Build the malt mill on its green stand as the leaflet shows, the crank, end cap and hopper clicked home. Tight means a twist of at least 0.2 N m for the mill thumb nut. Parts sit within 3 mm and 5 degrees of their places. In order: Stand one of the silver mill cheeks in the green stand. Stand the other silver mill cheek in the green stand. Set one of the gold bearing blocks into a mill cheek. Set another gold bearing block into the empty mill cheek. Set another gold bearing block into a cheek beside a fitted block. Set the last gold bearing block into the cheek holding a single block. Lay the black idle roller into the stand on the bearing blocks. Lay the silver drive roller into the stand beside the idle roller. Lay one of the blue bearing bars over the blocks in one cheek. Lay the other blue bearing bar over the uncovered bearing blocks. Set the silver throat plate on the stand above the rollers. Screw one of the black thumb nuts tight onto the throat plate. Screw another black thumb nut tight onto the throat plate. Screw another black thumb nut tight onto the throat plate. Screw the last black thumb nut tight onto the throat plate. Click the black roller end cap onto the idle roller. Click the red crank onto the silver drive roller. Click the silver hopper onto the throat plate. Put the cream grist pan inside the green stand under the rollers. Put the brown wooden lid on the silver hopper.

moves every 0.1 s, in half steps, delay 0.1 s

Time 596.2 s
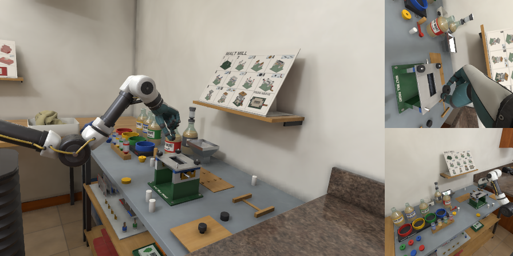C513 R484558471542589482533504594011t515529624i515565625m507545563r490543556l478541551e405568443

hold
hold
hold
hold
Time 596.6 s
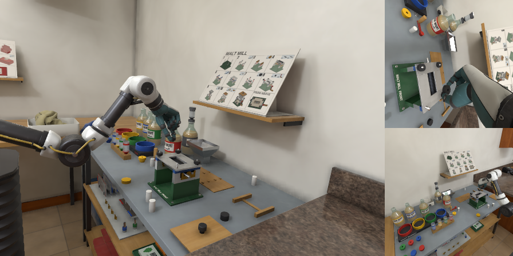C513 R484558472542589481533505594011t515529624i515565625m507545563r490543556l478541551e405568442

hold
hold
hold
R511516479500506502500
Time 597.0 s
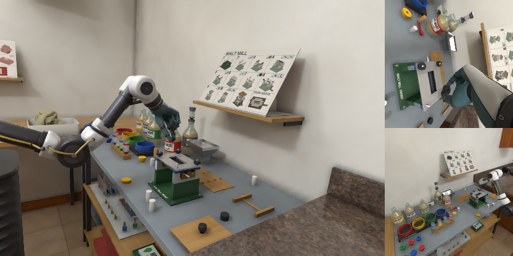C513 R484558471542589481533504594011t515529624i515565625m507545563r490543556l478541551e405568442

R524536457500512504500
R533552438502516506500
R531552438502516506500
R519544453500512504500
